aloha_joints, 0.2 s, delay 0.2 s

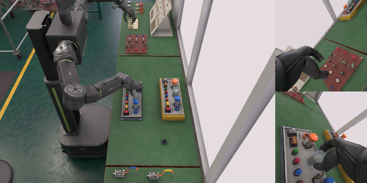R joints 101 76 -118 124 72 -37 16, 444 -236 63, 0 0 -100, 77 63 0, 34, tips 12 14 104, 21 60 105, 4 61 105, -9 36 47, -18 35 42. L joints 128 102 -113 131 84 -70 17, 392 359 191, 0 0 -100, -97 26 0, 36, tips 13 -15 105, 20 -64 106, 6 -64 105, -9 -34 55, -18 -33 50. Torso joints 719. Base. Camera 449 -1174 1090, 0 68 -74, 100 0 1
[2.231, 1.782, -1.967, 2.290, 1.460, -1.223, 0.289, 0.45, 0.013, -0.015, 0.105, 0.020, -0.064, 0.106, 0.006, -0.064, 0.105, -0.009, -0.034, 0.055, -0.018, -0.033, 0.050, 1.760, 1.318, -2.065, 2.171, 1.256, -0.654, 0.279, 0.42, 0.012, 0.014, 0.104, 0.021, 0.060, 0.105, 0.004, 0.061, 0.105, -0.009, 0.036, 0.047, -0.018, 0.035, 0.042, 0.719, 0.000, 0.000, 0.000]

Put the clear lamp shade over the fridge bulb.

[2.230, 1.773, -1.969, 2.285, 1.461, -1.222, 0.293, 0.45, 0.012, -0.014, 0.105, 0.020, -0.064, 0.106, 0.006, -0.064, 0.105, -0.009, -0.034, 0.055, -0.018, -0.033, 0.050, 1.723, 1.301, -2.077, 2.151, 1.218, -0.621, 0.297, 0.23, 0.014, 0.041, 0.097, 0.018, 0.048, 0.102, 0.004, 0.048, 0.101, -0.009, 0.036, 0.047, -0.018, 0.035, 0.042, 0.718, 0.000, 0.000, 0.000]
